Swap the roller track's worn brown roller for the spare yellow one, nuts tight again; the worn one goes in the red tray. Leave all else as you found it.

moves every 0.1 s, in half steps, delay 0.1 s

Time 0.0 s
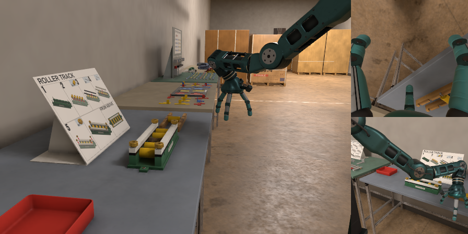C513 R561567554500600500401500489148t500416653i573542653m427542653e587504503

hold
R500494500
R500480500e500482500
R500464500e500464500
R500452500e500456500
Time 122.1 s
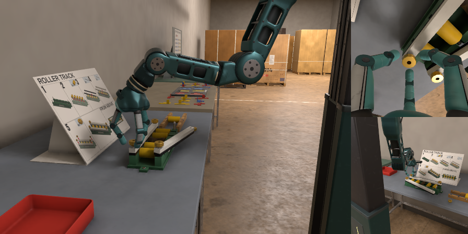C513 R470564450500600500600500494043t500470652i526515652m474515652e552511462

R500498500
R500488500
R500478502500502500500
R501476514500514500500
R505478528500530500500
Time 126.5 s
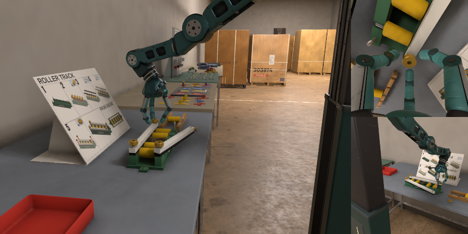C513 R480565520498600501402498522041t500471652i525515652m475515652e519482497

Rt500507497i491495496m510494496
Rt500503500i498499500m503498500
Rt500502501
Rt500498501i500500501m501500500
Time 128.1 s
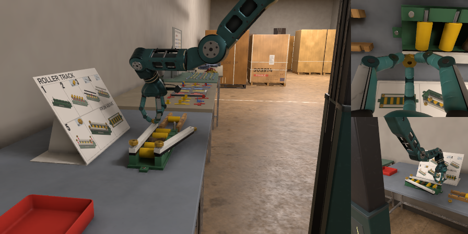C513 R480565520500600499448499415021t500480651i517510650m484509650e531498485

R500498498502396502500
R500500500500396500500
R500500500500396500500
R500500500500398500500
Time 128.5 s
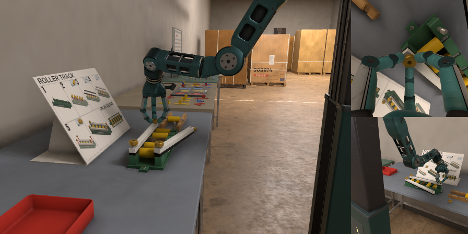C513 R480565520501600499523499403021t500480651i517510650m484509650e544507481

R502500500500396502500
R500498500500416502500
R500498502502458502500
hold
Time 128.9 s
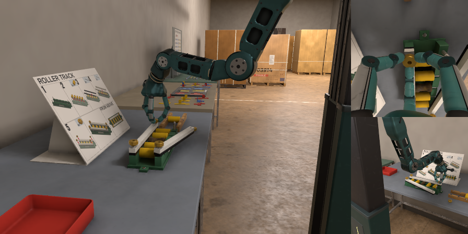C513 R480565520500600500577500436021t500480651i517510650m484509650e553511481

R500500500500498500500
hold
hold
R500498502500504500500t500506498i491495496m509495496
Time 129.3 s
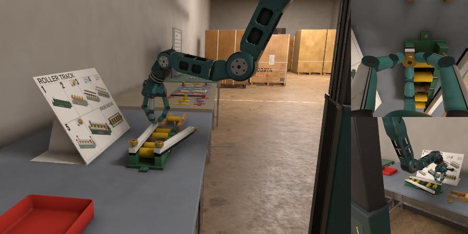C513 R480565520500600500578500438021t500480651i517510650m484509651e554511481

R500500500500510500500t500501500i499500500m501499500
R500500500500518500500t500499500i501500500m499500500
R500500500500530500500t500498500i501501500m499501500
R500502500500560498500t500498499i501501499m499501499
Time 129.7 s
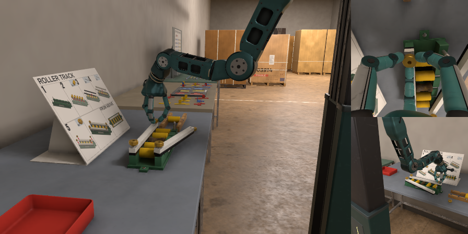C513 R480565520500600500572500430025t500479651i518511651m483510651e553511481

R500502500500592498500i501501500
R498500500500608500500t500499500i501501500m499501500
R498498500500610500500
R498500500500610498500
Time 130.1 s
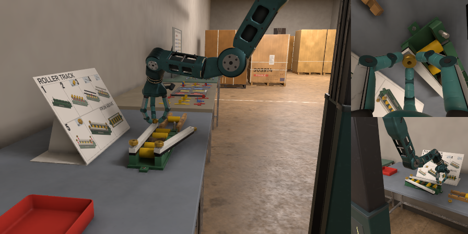C513 R480565519500600499513499401028t500477651i519511651m481511651e546508481

R500500500500610498500t500498501i502501501m497502501
R500500500500608500500t500497501i503502501m496502501
R500498500500608500500t500497501i503502501
R500498500500610500500t500498501
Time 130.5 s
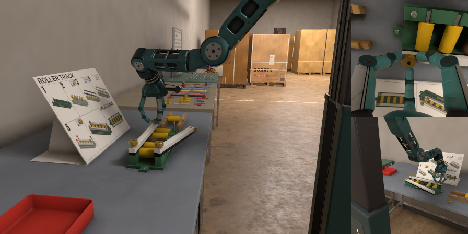C513 R480565519499600500437499422033t500475652i522512651m479512652e533500485

R500498502500610502500m498501501
R500500502500608502500i501501501
R500500502498610502500t500499500
R502498502498610502500
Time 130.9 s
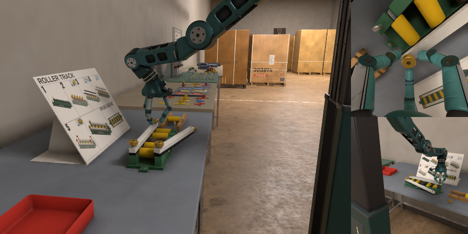C513 R480565519498600501400498492037t500473652i523513652m477514653e522487492

R502498502498610502500
R500500500496610502500
R500500500496610502500
R500500502498608500500
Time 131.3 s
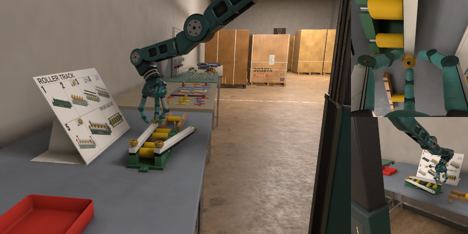C513 R480565519498600501427498568038t500472652i524514653m476514653e521481501

R500500502498608500500
R500502500498610500500
R502502500498612500500
R500500500498610502500
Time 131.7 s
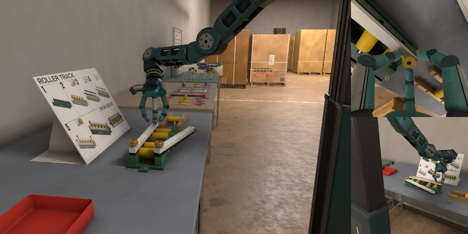C513 R480565520500600501498499600038t500472652i524514653m476514653e532492502

R502500500500610502500
R502502500500610500500
R502502498500610500500
R500500498500610502500
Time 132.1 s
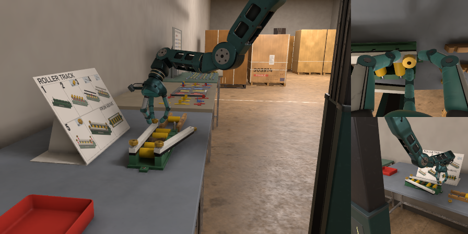C513 R480565520501600500572500569038t500472652i524514653m476514653e545504495

R500500500502610500500
R500500500502610500500
R500500498502600500500
R500500498502562502500
